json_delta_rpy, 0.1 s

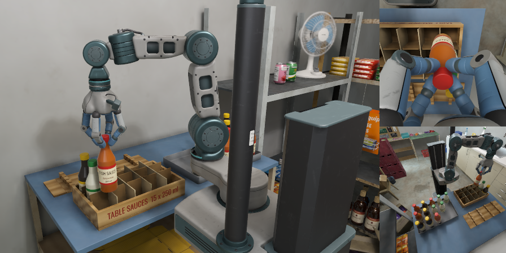R 374 285 266, 0 -1 -100, 70 72 0, 19, tips 0 -19 155, 19 0 155, 0 19 155, -19 0 155. Base. Camera -469 641 613, 73 -60 -32, -63 -78 1

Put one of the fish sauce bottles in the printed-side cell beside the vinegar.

{"arm": {"position": {"x": -2.1, "y": 5.9, "z": -0.2}, "grip": 0.02}}
